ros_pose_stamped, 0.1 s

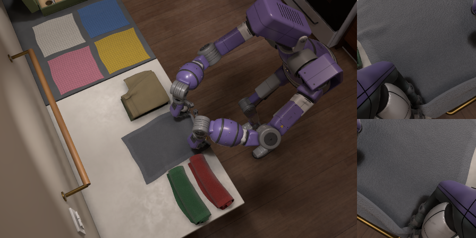R 558 -63 834, -59 3 -81, 81 0 -59, 0, tips 14 35 125, 21 50 126, 4 49 126, -13 47 122. L 559 94 834, -58 -3 -81, -81 0 58, 0, tips 14 -39 125, 21 -51 126, 3 -49 126, -12 -47 122. Base. Camera 958 632 2415, -20 -39 -90, -89 46 0
right_pose: {position: {x: 0.5584, y: -0.0626, z: 0.8336}, orientation: {x: -0.677, y: -0.668, z: 0.207, w: 0.229}}
right_gripper: {position: 0.0000}
right_thumb: {thumb_x: 0.0136, thumb_y: 0.0352, thumb_z: 0.1254}
right_index: {index_x: 0.0214, index_y: 0.0500, index_z: 0.1256}
right_middle: {middle_x: 0.0039, middle_y: 0.0492, middle_z: 0.1263}
right_ring: {ring_x: -0.0126, ring_y: 0.0470, ring_z: 0.1220}
left_pose: {position: {x: 0.5590, y: 0.0941, z: 0.8337}, orientation: {x: 0.677, y: -0.669, z: -0.206, w: 0.229}}
left_gripper: {position: 0.0000}
left_thumb: {thumb_x: 0.0136, thumb_y: -0.0392, thumb_z: 0.1248}
left_index: {index_x: 0.0212, index_y: -0.0509, index_z: 0.1256}
left_middle: {middle_x: 0.0033, middle_y: -0.0492, middle_z: 0.1263}
left_ring: {ring_x: -0.0123, ring_y: -0.0468, ring_z: 0.1217}
base: {forward: 0.0000, left: 0.0000, turn_left: 0.000}

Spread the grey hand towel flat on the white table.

right_pose: {position: {x: 0.5646, y: -0.0633, z: 0.8324}, orientation: {x: -0.669, y: -0.659, z: 0.234, w: 0.254}}
right_thumb: {thumb_x: 0.0209, thumb_y: 0.0815, thumb_z: 0.1003}
right_index: {index_x: 0.0184, index_y: 0.0248, index_z: 0.1118}
right_middle: {middle_x: 0.0054, middle_y: 0.0342, middle_z: 0.1178}
left_pose: {position: {x: 0.5655, y: 0.0947, z: 0.8315}, orientation: {x: 0.668, y: -0.660, z: -0.231, w: 0.255}}
left_thumb: {thumb_x: 0.0209, thumb_y: -0.0820, thumb_z: 0.0997}
left_index: {index_x: 0.0187, index_y: -0.0259, index_z: 0.1121}
left_middle: {middle_x: 0.0056, middle_y: -0.0341, middle_z: 0.1174}
left_ring: {ring_x: -0.0123, ring_y: -0.0470, ring_z: 0.1217}
base: {forward: 0.0001, left: 0.0000, turn_left: 0.000}
